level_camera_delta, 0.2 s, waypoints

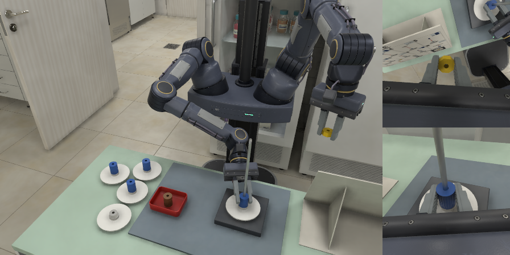R 156 747 681, 2 38 -92, -100 0 -2, 28. L 348 468 653, 0 100 0, -72 0 69, 25. Base. Camera 824, -1 56 83, 100 2 0

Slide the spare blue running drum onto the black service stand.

R500500500500500500515 L500500500500500500475 B500500500
